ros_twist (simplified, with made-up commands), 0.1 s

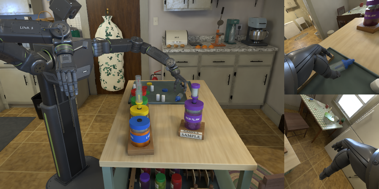R 478 -307 1185, 0 0 -100, 79 -62 0, 81, tips 13 -10 103, 18 89 104, 3 90 105, -11 90 102, -24 88 86. L 566 447 920, 4 -42 -91, -99 -10 0, 34, tips 12 -7 104, 13 -72 105, 5 -37 62, -8 -34 55, -18 -33 50. Base. Camera 1059 -750 1447, -51 77 -39, 84 54 -2

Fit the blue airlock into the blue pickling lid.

right_twist: {linear: {x: 0.000, y: 0.000, z: 0.000}, angular: {x: 0.00, y: 0.00, z: 0.00}}
right_gripper: {position: 0.081}
right_thumb: {thumb_x: 0.000, thumb_y: 0.000, thumb_z: 0.000}
right_index: {index_x: 0.000, index_y: 0.000, index_z: 0.000}
right_middle: {middle_x: 0.000, middle_y: 0.000, middle_z: 0.000}
right_ring: {ring_x: 0.000, ring_y: 0.000, ring_z: 0.000}
right_little: {little_x: 0.000, little_y: 0.000, little_z: 0.000}
left_twist: {linear: {x: 0.000, y: 0.000, z: 0.000}, angular: {x: 0.00, y: 0.00, z: 0.00}}
left_gripper: {position: 0.035}
left_thumb: {thumb_x: 0.000, thumb_y: 0.000, thumb_z: 0.000}
left_index: {index_x: 0.000, index_y: 0.000, index_z: 0.000}
left_middle: {middle_x: 0.000, middle_y: 0.000, middle_z: 0.000}
left_ring: {ring_x: 0.000, ring_y: 0.000, ring_z: 0.000}
left_little: {little_x: 0.000, little_y: 0.000, little_z: 0.000}
cmd_vel: {linear: {x: 0.000, y: 0.000}, angular: {z: 0.00}}
